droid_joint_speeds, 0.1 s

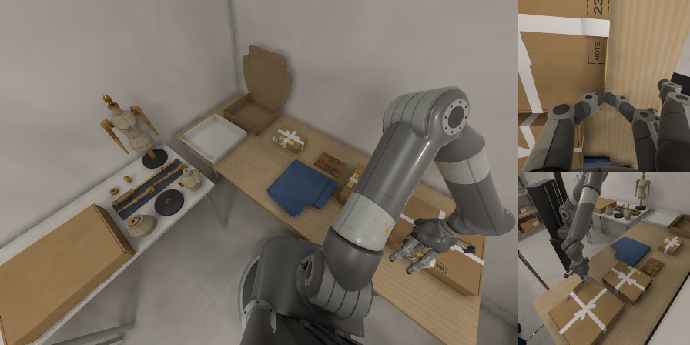R joints 9 48 -61 119 36 60 90, 286 -381 98, -7 4 -100, -89 45 8, 0, tips 0 -11 176, 30 99 175, 0 10 178, -30 95 177. Torso joints 740. Base. Camera 9 172 836, 54 12 -83, 22 -97 0

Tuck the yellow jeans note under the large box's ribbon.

[0.02, 0.03, 0.03, -0.02, 0.03, -0.01, 0.00, 1.00, 0.000, -0.030, 0.010, 0.000, 0.000, 0.000, 0.000, 0.040, 0.010, 0.000, 0.000, 0.000, 0.000, 0.000, 0.000, 0.00]
